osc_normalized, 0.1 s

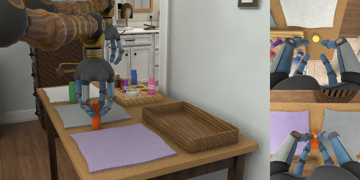R 437 -261 68, 0 0 -100, 70 71 0, 26, tips 0 -23 178, 22 -1 179, 0 23 179, -24 0 178. L 658 229 140, 0 0 -100, -71 70 0, 64, tips 0 42 179, 42 0 179, 0 -42 179, -42 0 179. Base. Camera 161 -1191 408, 40 88 -27, 91 -42 0

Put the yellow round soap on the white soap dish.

[0.000, 0.000, 0.000, 0.000, 0.000, 0.000, 0.88, 0.000, 0.000, 0.000, 0.000, 0.000, 0.000, 0.000, 0.000, 0.000, 0.000, 0.000, 0.000, -0.003, 0.006, -0.079, 0.000, 0.000, 0.000, 0.34, 0.000, 0.000, 0.000, 0.000, 0.000, 0.000, 0.000, 0.000, 0.000, 0.000, 0.000, 0.000, 0.000, 0.000, 0.000]
